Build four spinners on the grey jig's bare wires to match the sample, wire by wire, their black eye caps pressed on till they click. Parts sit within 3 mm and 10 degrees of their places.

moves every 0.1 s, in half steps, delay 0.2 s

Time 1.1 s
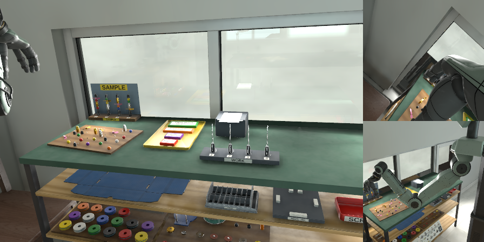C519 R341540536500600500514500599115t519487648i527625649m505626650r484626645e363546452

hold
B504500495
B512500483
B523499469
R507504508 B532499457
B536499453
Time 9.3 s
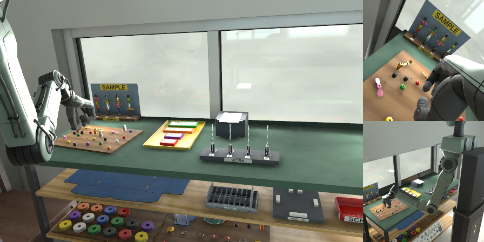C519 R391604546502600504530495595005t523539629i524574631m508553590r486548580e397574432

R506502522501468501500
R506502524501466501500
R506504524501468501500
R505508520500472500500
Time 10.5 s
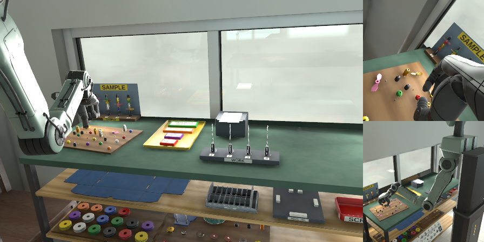C519 R393604557499600505489495599005t523539629i524574631m508553590r486548580e401571441

R502510511501506499500
R500504503500502500500
hold
hold
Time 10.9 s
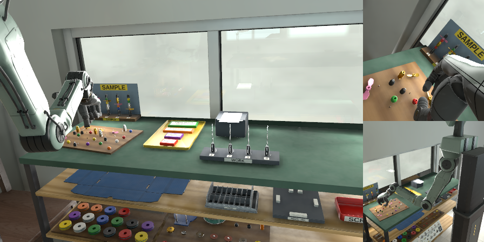C519 R394606560499600505493495600005t523539629i524574631m508553590r486548580e401570443

R500520500
R499540501
R499540501
R500526500501502499500
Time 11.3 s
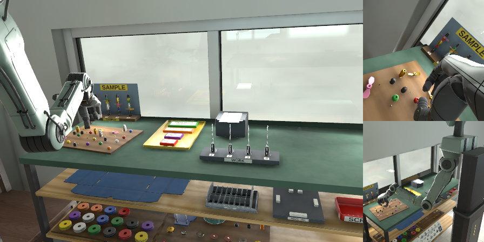C519 R394610560499600505493495600005t523539629i524574631m508553590r486548580e401570442

R501514499
R500508500500500500500
hold
hold
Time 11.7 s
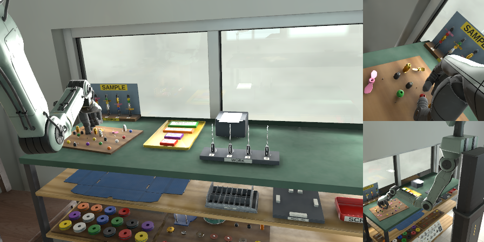C519 R394615560500600505494495600005t523539629i524574631m508553590r486548580e401571442

Rt500502500i500498500
Rt500505500i501495500
hold
Rt500504500i501495500
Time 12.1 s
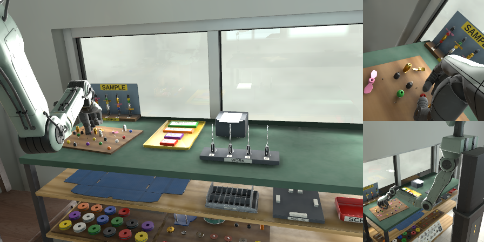C519 R394615560500600505494495600002t523541629i524572631m508552589r486548580e401571442

Ri500495500
Rt500499499i500499499
Rt500501498i500498498m500500497r500500497
Rm500500496r500500496
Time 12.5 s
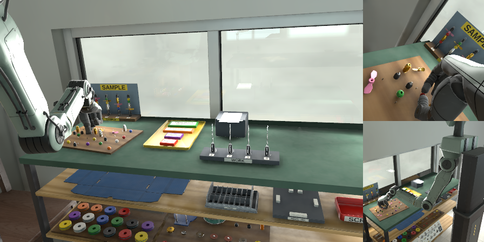C519 R394614560500600505494495600000t522542629i524569631m508552589r486548580e401571442

Rt500504499i500497499
Rm500500496r500500496
Rm500500496
R500498500m500500496r500501497
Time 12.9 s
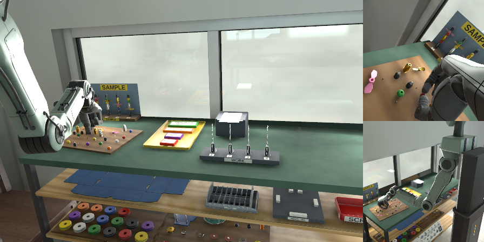C519 R394615560500600505494495600000t522542629i524569631m508553585r486548575e401571442

R500484500m500500497r500501498
R501464499
R509446495
R522438488500502500500
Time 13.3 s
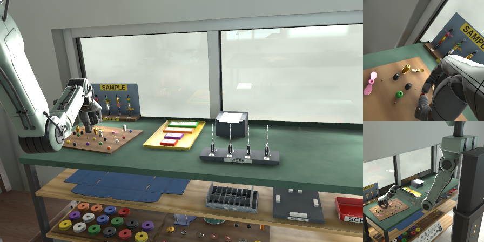C519 R394611560500600505494495600000t522543629i524569631m508553581r486549572e401571442

R547444474500504500500
R572458460500506500500
R586470452499508501500
R589478450497508500500
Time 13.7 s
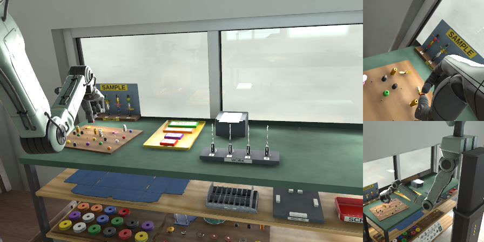C519 R404599554500600506497494600000t522543629i524569631m508553581r486549572e403572439

R589482450499506499500
R590482451499506499500
R590482451497508500500i501496498r500501499
R592482450499508501500
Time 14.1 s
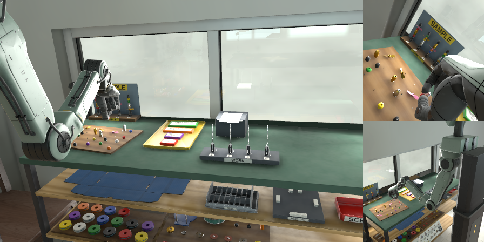C519 R426593542500600506503494600000t522543629i524569631m508553580r486549572e408573433

R591484448499508499500
R591484448499508499500
R590482451497508500500
R590480451499508499500
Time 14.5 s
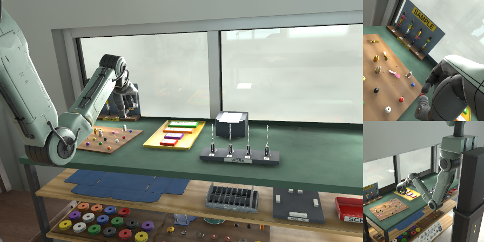C519 R444590532500600506508494599000t522542629i525569631m508553580r486550571e412574429

R590482451499508499500
R589482450499506499500
R592482450499506499500
R592482450500508500500
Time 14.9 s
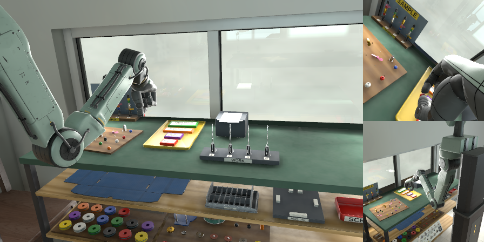C519 R464586520501600506514494599000t522542629i525569631m508553580r486550571e419573428

R590480451499508501500
R589482450497508500500
R588482451499508499500
R588482451499508499500
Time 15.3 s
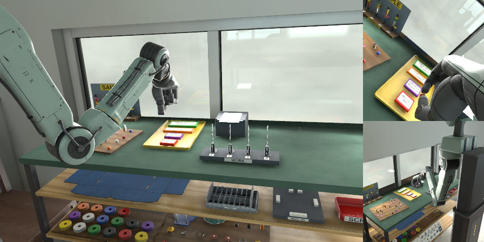C519 R484581509501600506519494598000t522542629i525569631m508553580r486550571e428571428

R590480451499508499500
R590480451499508499500
R586482452499508499500
R579486456500506500500
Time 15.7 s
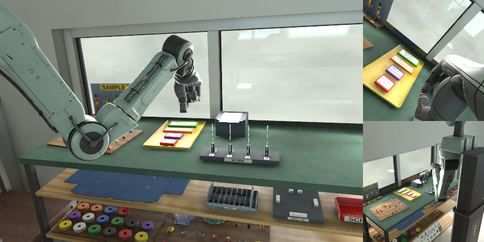C519 R505577498501600506525494597000t522542629i525569631m508553580r486550571e439568427

R558492466500504500500
R538496477499502499500
R519500488
hold
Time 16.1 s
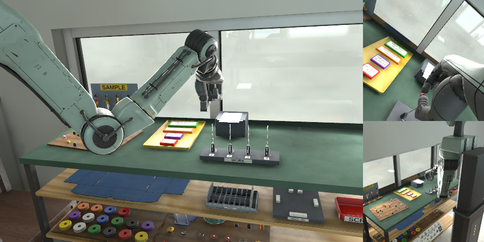C519 R518575490501600505528494596000t522542629i525569631m508553580r486550571e447564426

hold
hold
R508522503
R517542507
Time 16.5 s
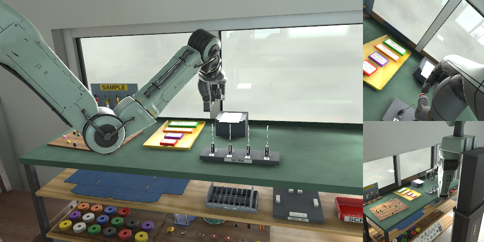C519 R519575490502600505528495596000t522542629i525569631m508553580r486550571e447564426

R511544506
R504532502
R500522500
R500514500
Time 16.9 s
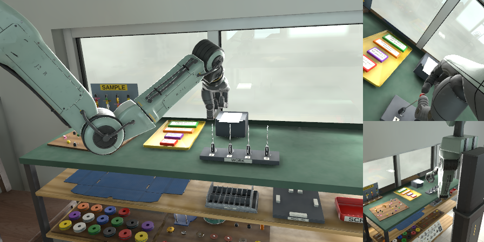C519 R521584491501600505528495596000t522542629i525569631m508553580r486550571e446565425

R499508501
R500506500
R500508500
R500514500
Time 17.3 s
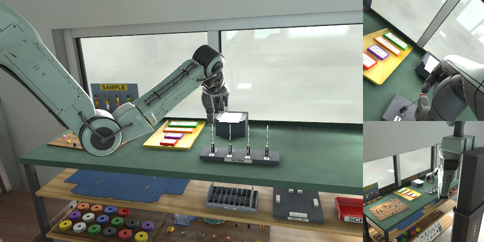C519 R521586491502600505528495596000t522542629i525569631m508553580r486550571e445565425

R497528500
R499540501
R500544500
R500546500
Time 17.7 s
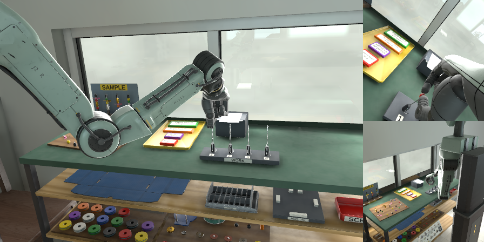C519 R521592491502600505528495596000t522542629i525568631m508553580r486550571e443566424

R500548500
R500544500
R500526500
R500510500t501503498i500498499
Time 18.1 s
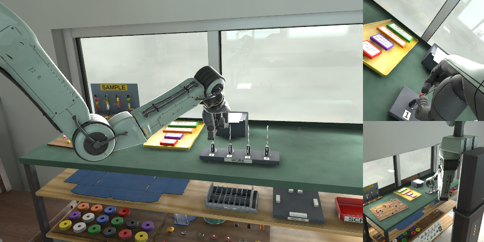C519 R521603491501600505528495596000t522542629i525568631m508553580r486550571e441568423

Rt500501500i500499500
Rt500499500i500501500
hold
Rt500498500i500502500
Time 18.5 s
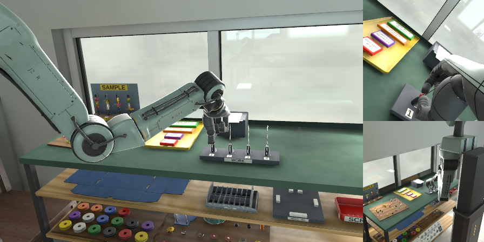C519 R521604491502600505528495596000t522542629i525569631m508553580r486550571e441568423

Rt500496500i499505500m500500503r500499503
Ri499505500m500500506r500499506
Rt500498500m500500507r500499506
Rm500500503r500499505
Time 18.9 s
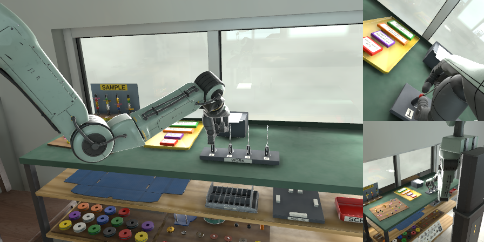C519 R521604491502600505528495596005t522539629i524573631m508552583r486549574e440568423

Rm500500503
hold
Rm500500502r500500501
hold
Rm500500501
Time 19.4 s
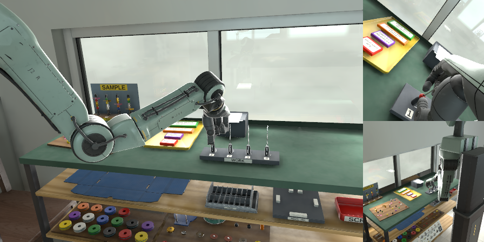C519 R521604491502600505528495596006t522538629i524574631m508552589r486548580e440568423

hold
R500498500
R500484500
R500464500
R500438500
R499422501
R493426504
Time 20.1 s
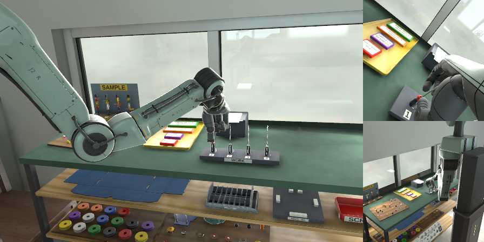C519 R521598491502600505528495596006t522538629i524574631m508552589r486548580e442567423

R484442509
R459464523
R434484538
R417502545
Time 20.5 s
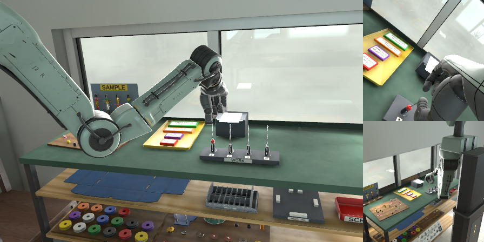C519 R517583493502600505528494596006t522538629i524574631m508552589r486548580e443566426

R410510549
R410514549
R412514549
R412514549
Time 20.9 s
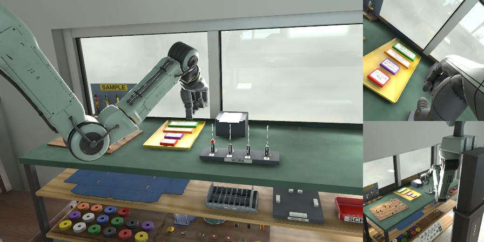C519 R500584503502600505528495596006t522538629i524574631m508552589r486548580e431570427

R411514550
R410514549
R411514548
R412514549
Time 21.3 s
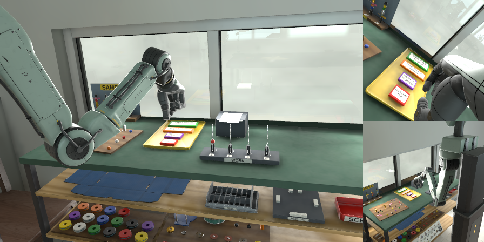C519 R480587514502600505528495596006t522538629i524574631m508552589r486548580e421573427

R412514549
R411514548
R411514548
R410514549
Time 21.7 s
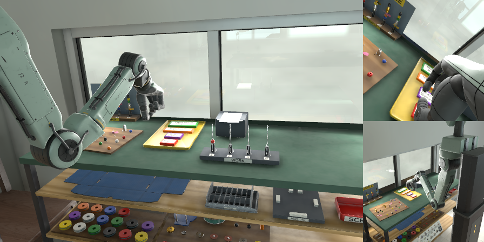C519 R460590525502600505528495596006t522538629i524574631m508552589r486548580e414574427

R410514549
R412514549
R412514549
R412514549
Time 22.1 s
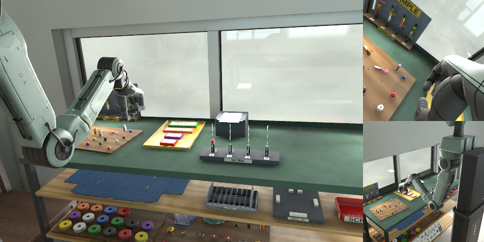C519 R440593536502600505528495596006t522538629i524574631m508552589r486548580e409574430

R411512550
R411512548
R411514548
R417518545
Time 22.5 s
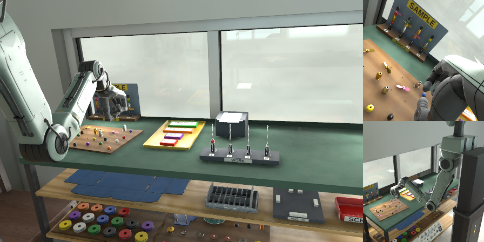C519 R420597547502600505528495596006t522538629i524574631m508552589r486548580e404573436

R426522540
R452526527
R477530513
R494520503
